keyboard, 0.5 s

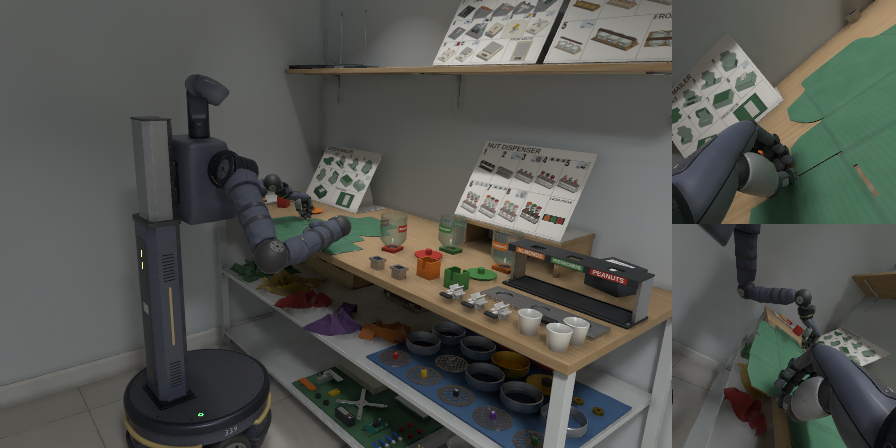R -74 558 1763, -22 86 45, -38 -50 78, 1, tips 11 41 123, 21 57 125, 4 57 126, -12 57 122, -28 59 109. L -117 556 2180, 24 96 16, -80 28 -53, 5, tips 17 -37 124, 21 -57 125, 4 -57 126, -13 -57 122, -28 -59 109. Base. Camera 1354, 1 26 97, 100 -2 0

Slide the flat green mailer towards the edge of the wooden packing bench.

R> a17 w16 z3 thumb 4 -3 1 L> a49 w11 q2 z9 thumb -1 0 0
